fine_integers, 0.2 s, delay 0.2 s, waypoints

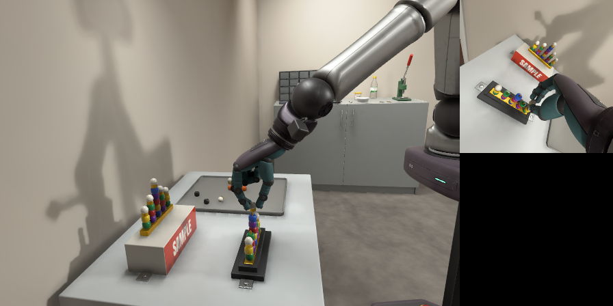R 626 184 100, 0 -1 -100, 97 -23 0, 8, tips 15 36 124, 24 59 126, 7 58 125, -10 41 59, -22 40 53. Base. Camera 691 768 365, -3 -96 -26, -100 5 -5
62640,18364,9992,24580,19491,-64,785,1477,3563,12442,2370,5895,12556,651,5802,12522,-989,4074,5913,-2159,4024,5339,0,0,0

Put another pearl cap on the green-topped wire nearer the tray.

62595,19621,9344,24444,19678,-16,0,1607,4291,12250,2293,5526,12448,631,5657,12529,-1000,4042,5970,-2129,4026,5326,43,-3,2
